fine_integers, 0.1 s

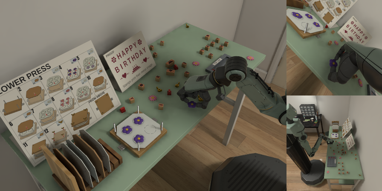R 382 271 33, 3 -4 -100, 95 32 2, 16, tips 22 31 129, 23 81 130, 8 53 81, -14 49 72. Base. Camera -67 930 823, 55 -47 -69, -66 -75 -1
38194,27122,3339,17974,25164,-191,1644,2228,3117,12861,2292,8080,13022,794,5263,8130,-1353,4941,7238,0,0,0

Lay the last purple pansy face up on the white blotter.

38361,27918,3631,17419,25548,-175,1385,2215,3243,12782,2293,7863,12932,792,5263,8118,-1349,4919,7298,1,-1,0
